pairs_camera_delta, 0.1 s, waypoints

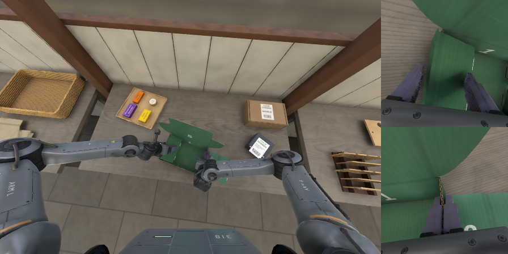R 98 167 775, 21 -42 88, 96 27 -9, 7. L -130 117 777, 35 4 94, 91 23 -35, 71. Base. Head 0 69. Camera 841, 0 -36 -93

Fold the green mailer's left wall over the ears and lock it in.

R: position x=-1 y=+2 z=+2 rotation rx=+0.9 ry=+0.5 rz=-0.2 grip=-6 | L: position x=+0 y=+7 z=+19 rotation rx=+3.0 ry=-7.6 rz=+3.0 grip=-22 | head pan=+0.1 tilt=-0.2
